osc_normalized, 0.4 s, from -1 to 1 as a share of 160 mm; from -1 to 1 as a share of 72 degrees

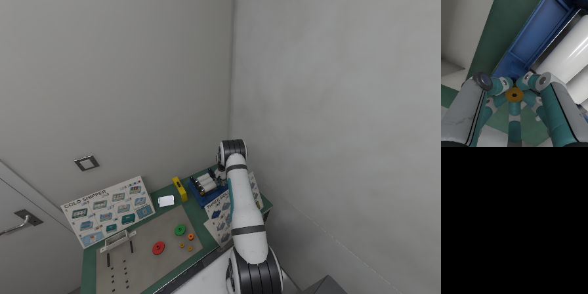R 621 -274 142, 0 0 -100, 95 -33 0, 20, tips 0 -17 146, 17 -6 146, 11 14 146, -11 15 146, -17 -5 146. Base. Camera 18 137 1033, 67 -44 -60, -55 -83 0

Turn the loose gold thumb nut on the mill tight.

[0.002, -0.001, 0.000, -0.002, -0.001, -0.636, 0.95, 0.000, 0.000, 0.000, -0.003, 0.009, 0.000, -0.002, -0.001, -0.006, -0.002, -0.007, -0.002, 0.000, 0.000, 0.000, 0.000, 0.000, 0.000]
